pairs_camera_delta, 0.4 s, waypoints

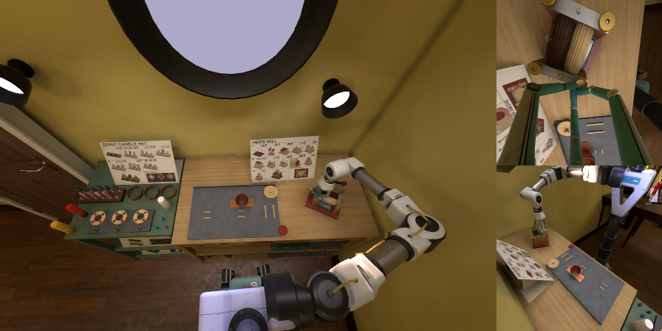R 395 174 1136, 0 54 84, -58 69 -43, 9, tips 0 -11 197, -9 3 194, -9 -9 195. Base. Camera 1187, 0 -54 -84

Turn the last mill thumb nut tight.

position x=+0 y=-1 z=-2 rotation rx=+0.1 ry=+0.0 rz=+0.3 grip=+11 thumb thumb_x=+0 thumb_y=-4 thumb_z=+4 index index_x=+29 index_y=+7 index_z=+6 middle middle_x=-3 middle_y=+16 middle_z=+4 | base forward=+0 left=+0 turn_left=+0.0
